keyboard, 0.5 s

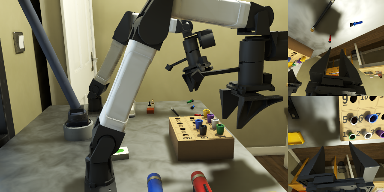R 215 222 635, 0 100 -1, -15 1 99, 75. L 196 234 1064, 23 94 -24, 74 -1 68, 30. Camera 340, -1 24 97, 100 3 0

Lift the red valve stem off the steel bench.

L> d16 f52 s30 k1 e3 l2
